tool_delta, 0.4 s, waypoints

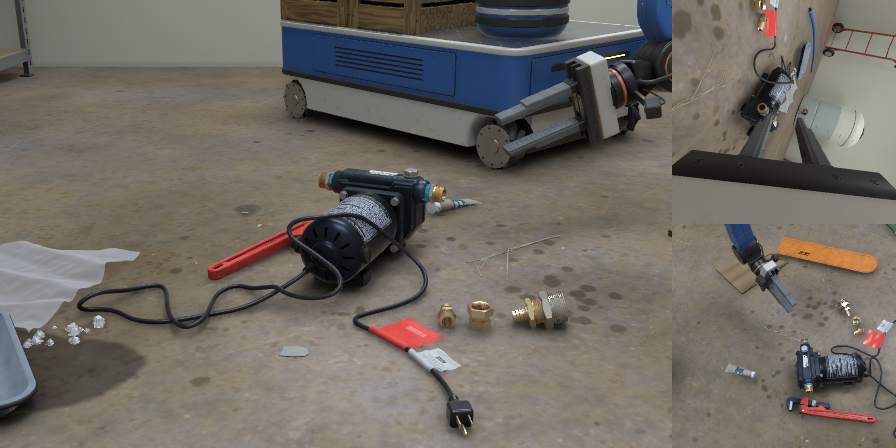R 263 305 1276, -92 34 -18, -31 -93 -19, 44. Camera 511, 0 33 94, 100 1 0

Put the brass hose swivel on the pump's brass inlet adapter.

R577486535515504549500
